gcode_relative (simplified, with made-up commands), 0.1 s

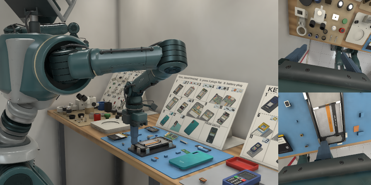R 342 -169 40, 0 0 -100, -1 -100 0, 0. L 366 430 294, 0 0 -100, 0 -100 0, 110. Base. Camera -278 -1026 415, 59 79 -17, 80 -60 1

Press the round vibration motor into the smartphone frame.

T1 G91 G1 X-0.3 Y6.0 Z7.4
